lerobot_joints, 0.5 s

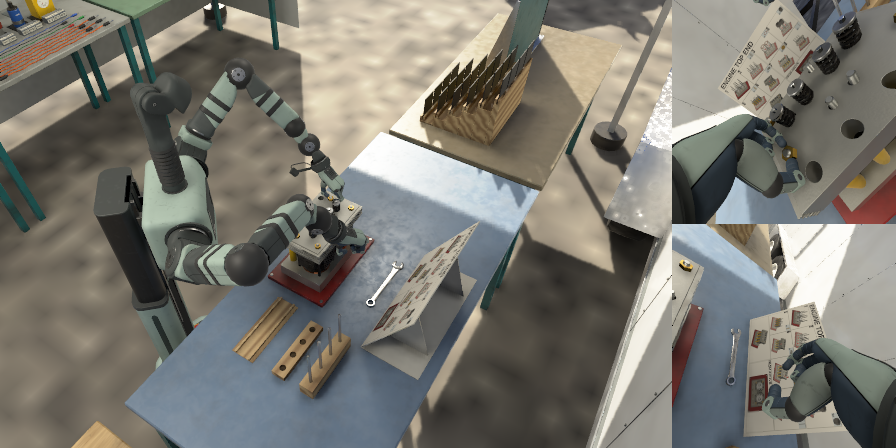R joints 143 43 52 117 57 0 -24, 502 -194 281, -1 0 -100, 99 10 -1, 15, tips 14 20 91, 15 58 92, 6 37 62, -9 33 55. L joints 141 20 20 112 0 -8 -50, 504 104 196, 0 0 -100, -67 74 0, 11, tips 15 -22 90, 16 -55 91, 6 -37 53, -8 -34 49. Torso joints 722. Base. Camera 285 -1114 1428, 12 66 -74, 98 -20 -1
{"right_j1.pos": 143.3, "right_j2.pos": 42.6, "right_j3.pos": 51.8, "right_j4.pos": 117.5, "right_j5.pos": 57.2, "right_j6.pos": -0.4, "right_j7.pos": -24.1, "right_grip.pos": 18, "right_thumb_x.pos": 14.3, "right_thumb_y.pos": 20.0, "right_thumb_z.pos": 91.0, "right_index_x.pos": 14.5, "right_index_y.pos": 57.8, "right_index_z.pos": 91.7, "right_middle_x.pos": 5.6, "right_middle_y.pos": 36.7, "right_middle_z.pos": 62.2, "right_ring_x.pos": -8.5, "right_ring_y.pos": 33.4, "right_ring_z.pos": 54.9, "left_j1.pos": 141.2, "left_j2.pos": 20.2, "left_j3.pos": 20.3, "left_j4.pos": 112.3, "left_j5.pos": 0.4, "left_j6.pos": -7.7, "left_j7.pos": -50.2, "left_grip.pos": 14, "left_thumb_x.pos": 14.9, "left_thumb_y.pos": -22.0, "left_thumb_z.pos": 90.3, "left_index_x.pos": 15.5, "left_index_y.pos": -54.5, "left_index_z.pos": 91.3, "left_middle_x.pos": 5.7, "left_middle_y.pos": -37.3, "left_middle_z.pos": 53.2, "left_ring_x.pos": -8.1, "left_ring_y.pos": -34.2, "left_ring_z.pos": 48.5, "t1.pos": 722.2, "forward.pos": 0.0, "left.pos": 0.0, "turn_left.pos": 0.0}

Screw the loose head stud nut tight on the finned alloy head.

{"right_j1.pos": 143.2, "right_j2.pos": 42.5, "right_j3.pos": 51.8, "right_j4.pos": 117.3, "right_j5.pos": 57.2, "right_j6.pos": -0.4, "right_j7.pos": -24.2, "right_grip.pos": 18, "right_thumb_x.pos": 14.5, "right_thumb_y.pos": 19.8, "right_thumb_z.pos": 90.9, "right_index_x.pos": 14.5, "right_index_y.pos": 57.8, "right_index_z.pos": 91.6, "right_middle_x.pos": 5.6, "right_middle_y.pos": 36.7, "right_middle_z.pos": 62.4, "right_ring_x.pos": -8.6, "right_ring_y.pos": 33.9, "right_ring_z.pos": 54.3, "left_j1.pos": 144.8, "left_j2.pos": -0.9, "left_j3.pos": 30.7, "left_j4.pos": 117.1, "left_j5.pos": 35.6, "left_j6.pos": 3.3, "left_j7.pos": 24.4, "left_grip.pos": 13, "left_thumb_x.pos": 14.9, "left_thumb_y.pos": -22.4, "left_thumb_z.pos": 90.2, "left_index_x.pos": 15.6, "left_index_y.pos": -54.1, "left_index_z.pos": 91.3, "left_middle_x.pos": 5.7, "left_middle_y.pos": -37.3, "left_middle_z.pos": 54.0, "left_ring_x.pos": -8.1, "left_ring_y.pos": -34.2, "left_ring_z.pos": 49.3, "t1.pos": 722.2, "forward.pos": 0.0, "left.pos": 0.2, "turn_left.pos": 0.0}
